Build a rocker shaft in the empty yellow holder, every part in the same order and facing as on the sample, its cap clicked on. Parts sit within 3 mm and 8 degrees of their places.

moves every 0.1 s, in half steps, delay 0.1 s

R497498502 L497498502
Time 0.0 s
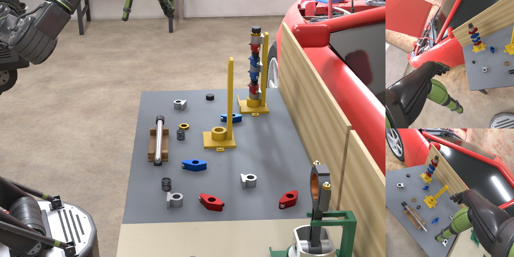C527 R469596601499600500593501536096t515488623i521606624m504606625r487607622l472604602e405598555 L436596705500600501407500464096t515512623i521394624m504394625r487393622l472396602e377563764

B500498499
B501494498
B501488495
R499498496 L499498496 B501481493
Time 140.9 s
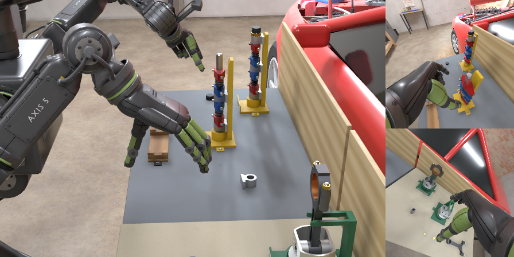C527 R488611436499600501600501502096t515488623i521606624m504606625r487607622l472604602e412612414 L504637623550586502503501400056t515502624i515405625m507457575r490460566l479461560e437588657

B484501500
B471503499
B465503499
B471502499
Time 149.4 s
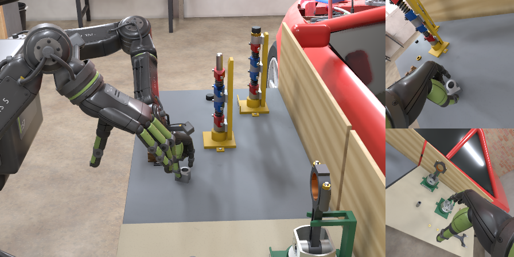C527 R474611436499600501600501502096t515488623i521606624m504606625r487607622l472604602e398612414 L492696570512599493452500412032t515486624i515420625m506456574r490459565l479462558e458615617

L498462507493526495500r500500501l500499501
L496472508489538496500e480470552
L496480508486544496500
L496484508485546494500
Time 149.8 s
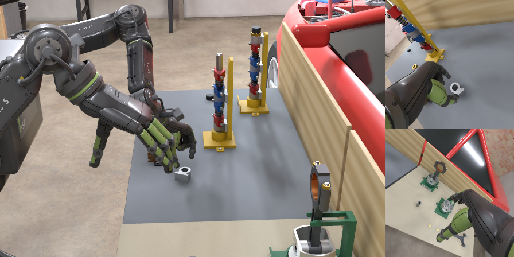C527 R474611436499600501600501502096t515488623i521606624m504606625r487607622l472604602e398612414 L492689571513598485434497425032t515485624i515421625m506456574r490459566l478461559e455609625

L496488508485546494500
L496492508484546493500
L496494508484546493500e461504570
L496496508485546491500e460504562
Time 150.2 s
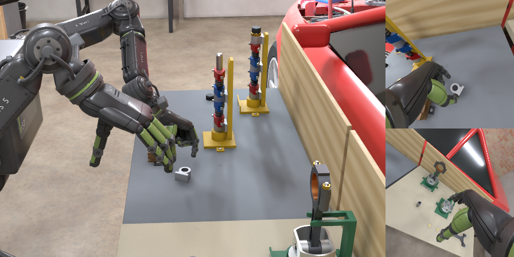C527 R474611436499600501600501502096t515488623i521606624m504606625r487607622l472604602e399612414 L491687571509595470412494453032t515485624i515421625m506456574r490460566l478461560e448608640

L498498510485544491500e459510558
L499500508484544493500e460514555
L499502508484546493500
L501504507487546493500
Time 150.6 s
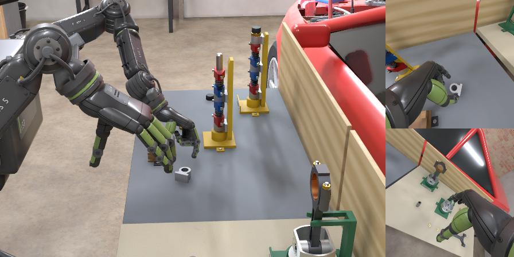C527 R474611436499600501600501502096t515488623i521606624m504606625r487607622l472604602e398612414 L491687572502591458401496486032t515485624i515421625m506456574r490460566l478461560e439610653

L501510507488542494500e476516527
L502510506489536496500e485516517
L501510504493524498500e495510507
L502504503496514498500
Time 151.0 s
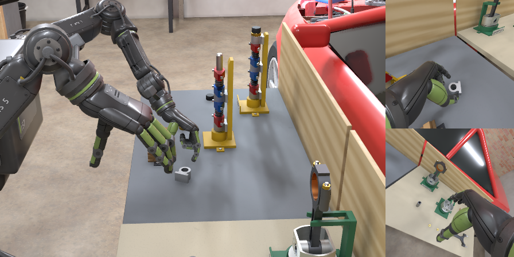C527 R474611436499600501600501502096t515488623i521606624m504606625r487607622l472604602e398612414 L491689573492587452401499515032t515485624i515421625m506456574r490460566l478461560e434613659

L500504503497508500500
hold
hold
hold
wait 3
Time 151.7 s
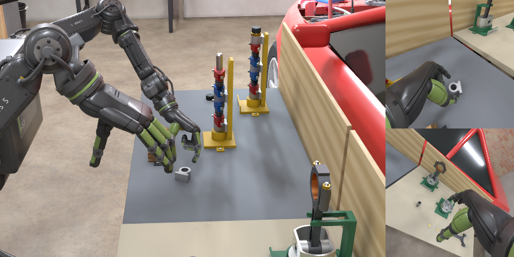C527 R474611436499600501600501502096t515488623i521606624m504606625r487607622l472604602e398612414 L491690573490586451402500520032t515485624i515421625m506456574r490460566l478461560e435612658

hold
L499508498500496500500
L501520494500494500500t500495500i500505500
L503530495500492500500
L503536495499492498500i500505500
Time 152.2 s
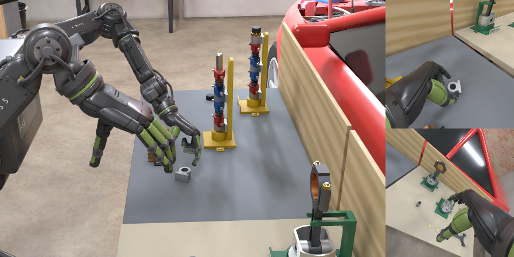C527 R474611436499600501600501502096t515488623i521606624m504606625r487607622l472604602e398612414 L492693572491587451401499517029t515483624i515423625m506456574r490460566l478461560e435616659

L502534499t500496500i500505500
L498526501502498499500
L498512501t500497500i500504500
Lt500497500i500505500
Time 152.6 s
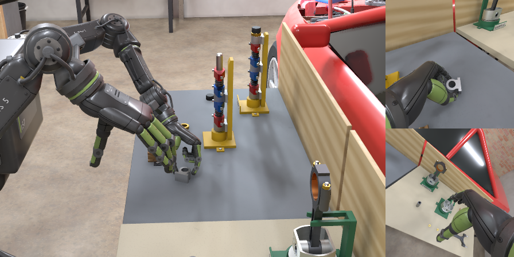C527 R474611436499600501600501502096t515488623i521606624m504606625r487607622l472604602e398612414 L492700572493587451401500514021t516479624i515428625m506456574r490460566l478461560e436624658

Lt500497500
Lt500496500i500505500
Li499500500
Lt500495499i501506499
Lt500489498i501512497m500500497r500500497l500500497
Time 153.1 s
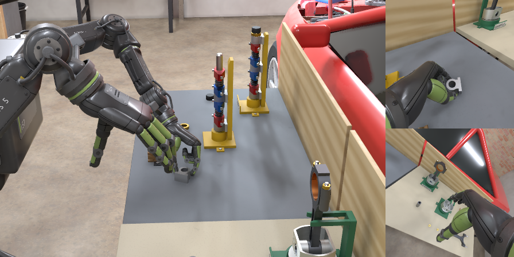C527 R474611436499600501600501502096t515488623i521606624m504606625r487607622l472604602e398612414 L492700572493587451401500514017t516476624i515431626m506456574r490460566l478461560e436625658

Lt501484496i503518495l501500497
Lm500500497r500500497
Lt501482496i502518495m500500497r500500497l501499498
Lm500500497l501499498
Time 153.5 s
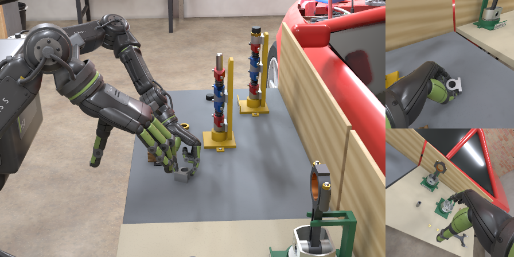C527 R474611436499600501600501502096t515488623i521606624m504606625r487607622l472604602e398612414 L492700572493587451401500514015t515475624i516433625m506456571r490460563l479461557e436625658

Li502517495m500500497r500500497l500500498
Lt501482495m500500497r500500497l500500498
L498496501
L498486501m500500497r500499497l500499498
